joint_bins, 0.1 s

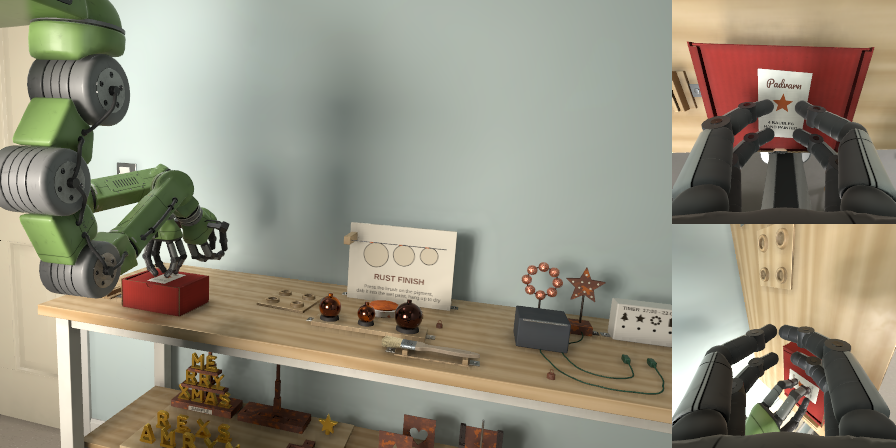R joints 0 -33 48 102 151 86 -20, 538 -216 186, 71 -7 -70, -69 7 -72, 1, tips 19 -15 146, 18 3 143, -18 15 147, -18 -15 147. L joints -25 30 29 40 139 120 -112, 594 -38 103, 4 -1 -100, -10 -99 0, 22, tips 18 19 146, 18 -19 147, -18 -19 146, -18 19 146. Torso joints 778. Base. Camera -642 -789 477, 96 21 -16, 22 -97 5

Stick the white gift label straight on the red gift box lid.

128 128 128 128 128 128 128 2 128 128 128 128 128 128 128 128 128 128 128 128 128 129 127 128 128 127 128 46 128 128 128 128 128 128 128 128 128 128 128 128 128 128 128 128
